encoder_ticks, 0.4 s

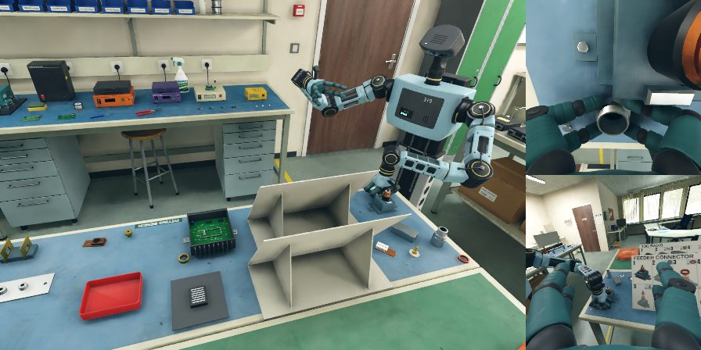R joints 46 41 -6 89 -58 83 -130, 519 -194 391, 14 99 -7, 98 -15 -13, 112, tips 19 -66 131, 19 66 131, -19 66 131, -19 -66 131. L joints 51 30 -67 100 -123 96 40, 438 91 -8, 0 0 -100, 93 -37 0, 20, tips 19 18 108, 19 -18 108, -19 -18 108, -19 17 108. Torso joints 720. Base. Camera 1518 573 781, -54 -64 -55, -78 62 4
2574,2510,1979,3057,1391,2989,565,112,19,-66,131,19,66,131,-19,66,131,-19,-66,131,2624,2385,1282,3184,650,3139,2503,20,19,18,108,19,-18,108,-19,-18,108,-19,17,108,720,0,0,2048

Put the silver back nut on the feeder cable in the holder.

2573,2510,1979,3058,1391,2989,566,112,19,-66,131,19,66,131,-19,66,131,-19,-66,131,2656,2395,1299,3214,688,3174,2460,3,19,13,105,19,-10,104,-19,-9,104,-19,9,104,720,0,0,2048
